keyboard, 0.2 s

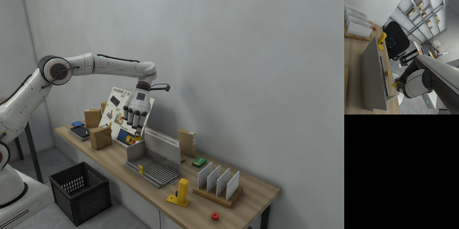R -168 466 1035, -24 97 -1, -3 -2 -100, 0, tips 21 55 176, 23 75 178, 9 65 89, -15 61 79, -31 59 72. Base. Camera 643, -1 35 94, 100 3 0

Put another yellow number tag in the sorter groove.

> a10 f16 s5 e8
